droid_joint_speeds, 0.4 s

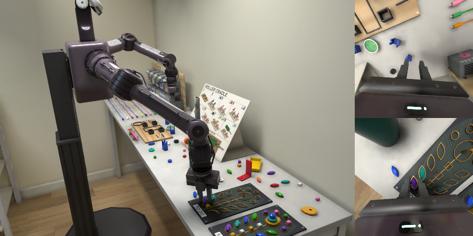R joints 38 86 -76 57 -51 28 20, 314 -673 824, 14 15 -98, 74 -68 0, 20. L joints 102 31 -126 79 -63 15 113, 559 224 918, 0 0 -100, 43 90 0, 28. Torso joints 778. Base. Camera -103 -1484 1460, 35 88 -33, 92 -39 -5

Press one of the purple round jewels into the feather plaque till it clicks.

[0.03, 0.15, 0.04, 0.19, -0.07, -0.03, 0.01, 0.76, 0.00, -0.01, 0.00, 0.00, 0.00, 0.00, -0.01, 0.75, 0.000, 0.000, 0.000, 0.000]
